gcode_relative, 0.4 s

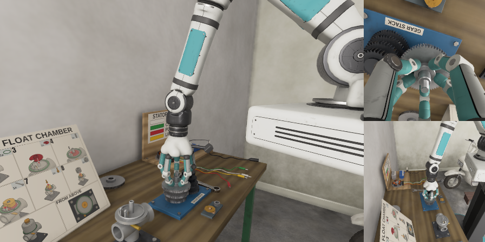R 423 191 85, 0 0 -100, 31 95 0, 30, tips 0 -23 146, 22 -7 146, 14 19 146, -13 19 146, -22 -7 146. Base. Camera -99 594 400, 77 -61 -18, -62 -79 4

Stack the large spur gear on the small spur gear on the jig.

G91 G1 X-0.2 Y-0.3 Z-4.5 A0.0 B0.0 C0.0 S34.7
M100 (thumb) 0.0 -16.8 7.4
M100 (index) 20.8 -6.8 10.6
M100 (middle) 12.3 18.0 10.5
M100 (ring) -12.8 18.2 10.5
M100 (little) -19.9 -6.3 10.3
